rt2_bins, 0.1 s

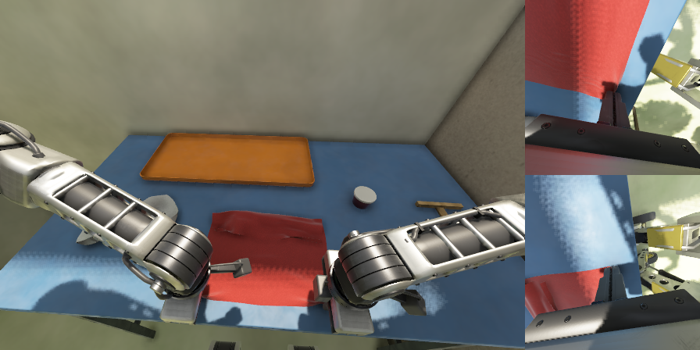R 223 -123 13, 3 0 -100, -100 2 -3, 2. L 225 146 14, 3 17 -98, -100 2 -3, 2. Base. Camera 121 4 467, 70 3 -71, 4 -100 0

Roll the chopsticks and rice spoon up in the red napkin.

0 131 128 133 128 128 128 255 131 128 133 128 128 128 254 128 128 128
